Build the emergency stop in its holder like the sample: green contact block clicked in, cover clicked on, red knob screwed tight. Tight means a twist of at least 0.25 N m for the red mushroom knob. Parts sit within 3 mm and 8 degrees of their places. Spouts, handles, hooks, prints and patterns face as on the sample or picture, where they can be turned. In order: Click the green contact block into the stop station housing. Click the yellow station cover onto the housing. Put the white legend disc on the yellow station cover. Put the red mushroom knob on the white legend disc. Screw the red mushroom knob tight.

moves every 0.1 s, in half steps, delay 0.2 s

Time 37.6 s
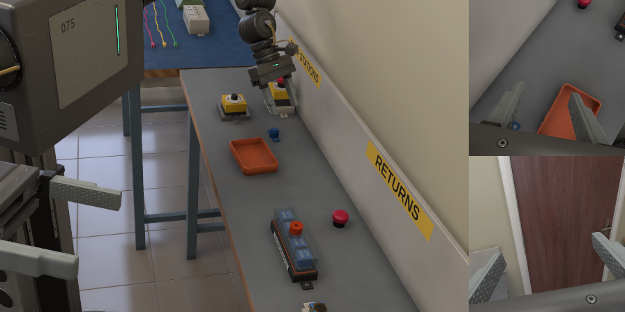C534 R474593350598507484485483403110e367635357 L547679563536585463416512447056e496590641

L538526415524568496500
L537526413524568496500e598586402
L537528413524568496500e597560391
L538528415524566496500e595526386
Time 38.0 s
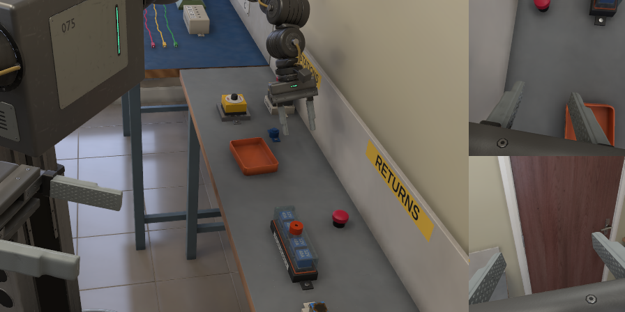C534 R474593350598507484485483403110e367635357 L555684545521591463402520493056e514613629

L538528415524568496500e593498380
L538526416524568494500e585482377
L539528418524568494500e576470372
L539532423524568494500e568458367
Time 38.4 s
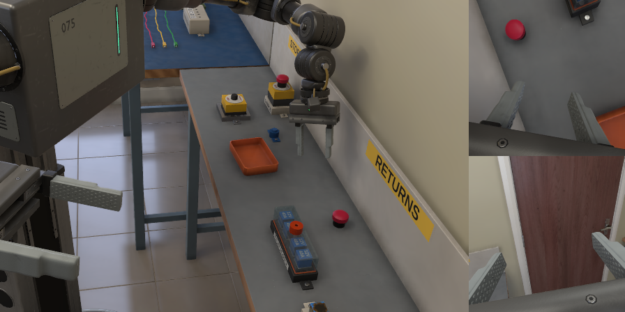C534 R474593350598507484485483403110e367635357 L563690528508596472411519542056e533621606

L538536425522566495500e557454363
L534538436522562495500e542462367
L528538443518556497500e531458372
L522536454516544496500e523440380
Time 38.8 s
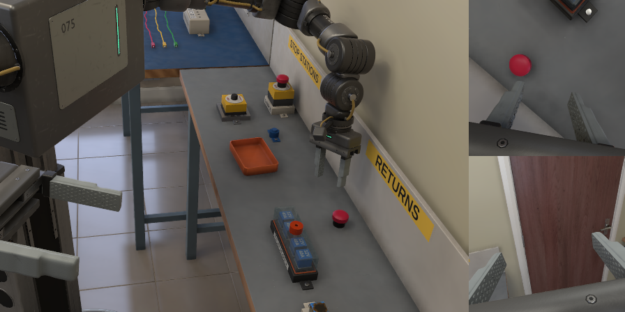C534 R474593350598507484485483403110e367635357 L570697513500599485440512579056e547613580

L518530464512536497500e512426389
L516524476510530498500e505434398
Re503500501 L515522483510526498500e497454410
L511522489507520497500e495472431
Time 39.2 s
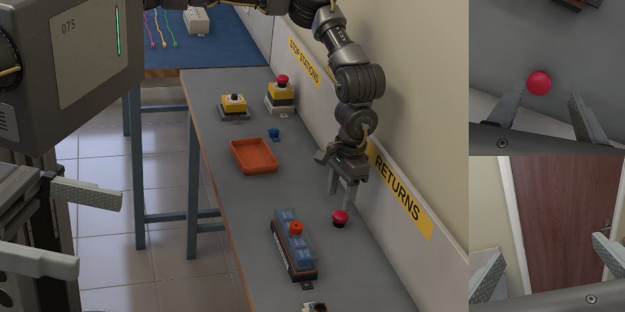C534 R474593350598507484485483403110e367635357 L575703504499600495467504594056e552603556

L508516492506514498500e495486452
L505508496e499492477
hold
L498500501500500500500
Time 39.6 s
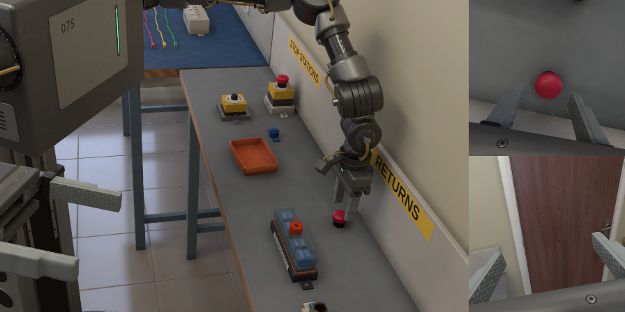C534 R474593350598507484485483403110e368636357 L577707501500600500479500598056e551596541

hold
hold
L498506501500500500494
L497514503
L495524504
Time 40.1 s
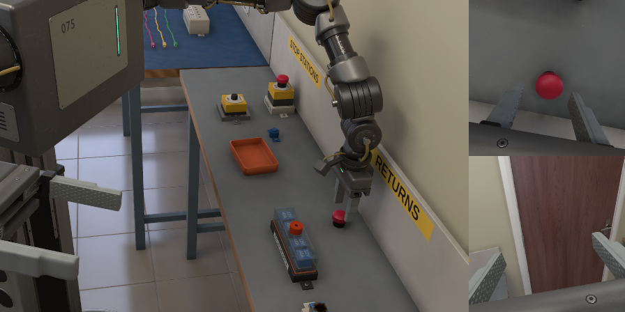C534 R474593350598507484485483403110e368636357 L577707501500600500479500598056e551595540

L495528504
L496526502
L500518500
L500510500
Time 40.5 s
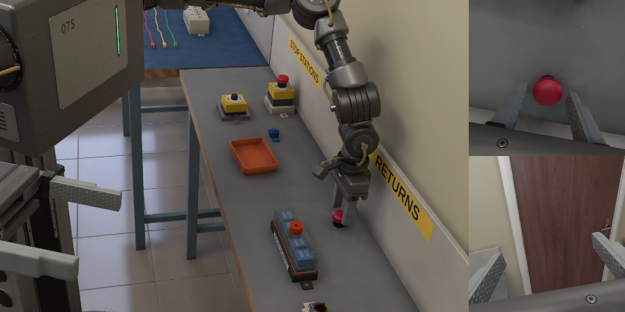C534 R474593350598507484485483403110e368636357 L576711501500600500479500598050e551598540

L498504501500500500460
L500502500500500500460
L500500500500500500460
L500500500500500500460
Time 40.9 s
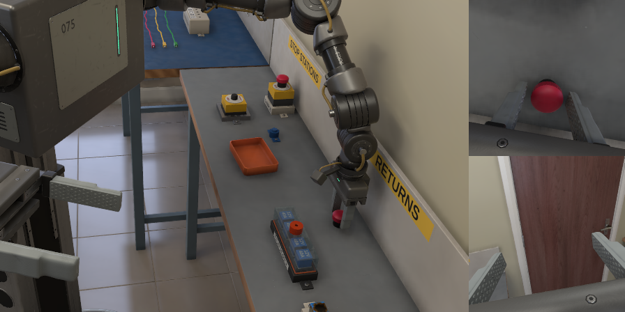C534 R474593350598507484485483403110e368636357 L576713501500600500479500598050e551600539

L500500500500500500490
L501500502500500500490
L500498500500500500490
L499488503
L499478503500498500500
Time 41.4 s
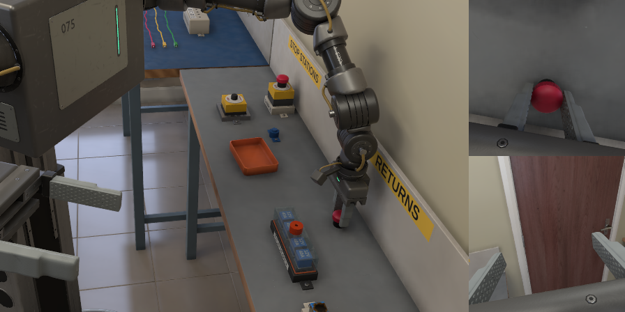C534 R474593350598507484485483403110e368636357 L576714501500600500479500598035e551600539

L496470510500490500500
L491468519500482500500
L485462532500470500500
L480454541498462501500
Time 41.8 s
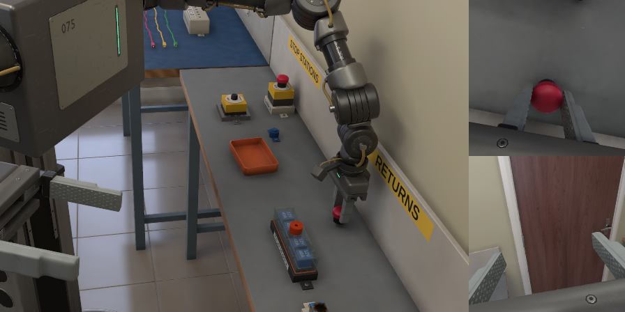C534 R474593350598507484485483403110e368636357 L576710502500600500477500597035e551598541

L475444554498452501500e503468584
L469438565501442502500e499470600
L462440579501432502500e493484616
L458448590501426502500e485490619
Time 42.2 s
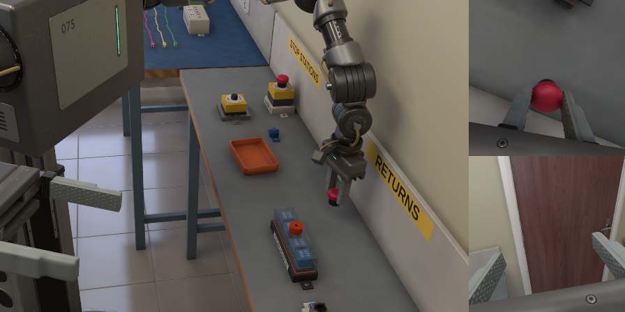C534 R474593350598507484485483403110e368636357 L572701510500600500454501589035e552591553

L453460600500424500500
L452472603500426500500
L449484606501426502500
L449492606501426502500
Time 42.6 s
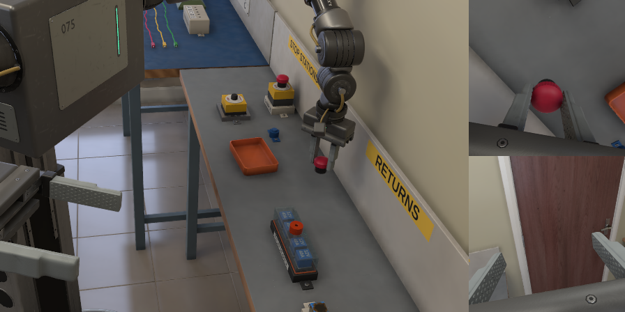C534 R474593350598507484485483403110e368636357 L564691527500600500418500557035e549588576

L450500608501426502500
L449502606500428500500
L448502609500428500500
L449502606500430500500e427510600
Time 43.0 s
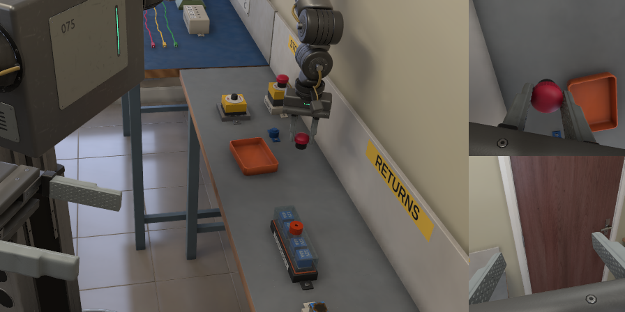C534 R474593350598507484485483403110e368636357 L554689547500600500400500510035e541589599

L449502606501430502500e419514597
L449502606501430502500
L447502607501430502500
L449502606502430499500
